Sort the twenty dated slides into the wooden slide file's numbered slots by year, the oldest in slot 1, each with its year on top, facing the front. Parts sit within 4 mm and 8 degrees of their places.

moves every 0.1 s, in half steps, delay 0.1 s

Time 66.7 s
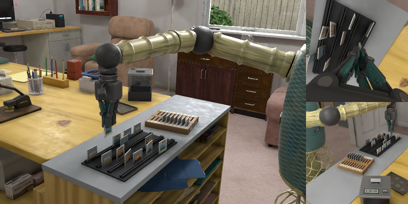C519 R465611503500600500411500545002e553550583

R565500600499498499500e555496608
R573498611498498496500e566494613
R576500614498498496500e572498610
R575502616500498497500e578502607
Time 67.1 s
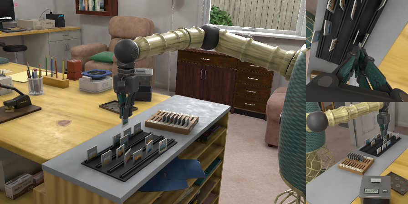C519 R479611525500600500410500544002e564549605

R578500618500498497500e585500603
R579500617500498494500e589506598
R578500615
R572504613500496497500
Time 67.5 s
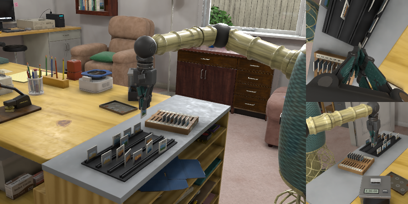C519 R496611550501600499409501542002e583549627

R571508609
R560516590500498497500
R543522563e553520540
R522520535
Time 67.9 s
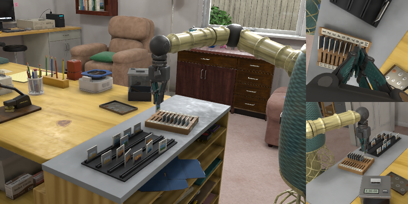C519 R510613571502600499409502541002e603551643

R510514515
hold
hold
hold
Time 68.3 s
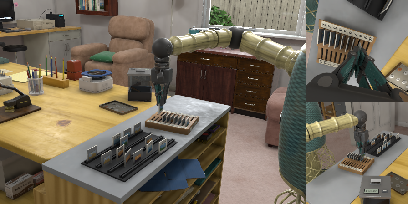C519 R513616574502600499409503541002e607553646

R497514497
R497530494499500499500
R498540496
R500540497
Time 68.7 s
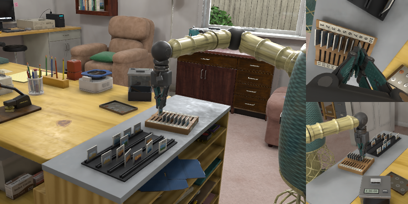C519 R512620573503600498409504541002e606555646

R501536499
R501530499
R500524500
R500516500
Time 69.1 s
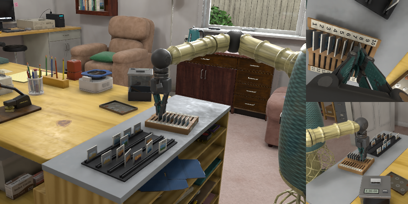C519 R512628573503600498409504540002e606559646

R500510500
hold
hold
hold
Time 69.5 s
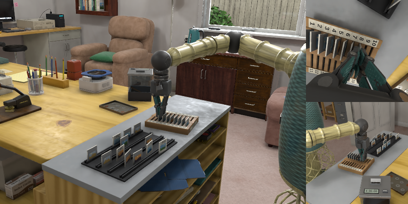C519 R512629573503600498409503540002e606559647

R500500500
hold
hold
hold
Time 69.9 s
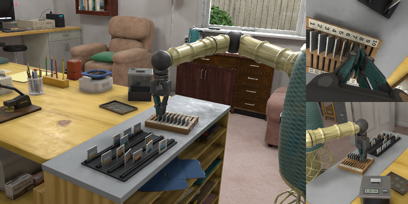C519 R512629573503600498409504540002e606559647

R500500500500500500510
R500500500500500500504
R500498500
R500490497
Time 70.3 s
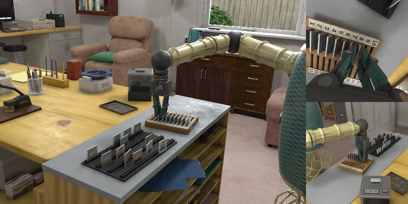C519 R512629573503600498409504540013e606559647

R500474497
R500452497
R493446490
R481458474
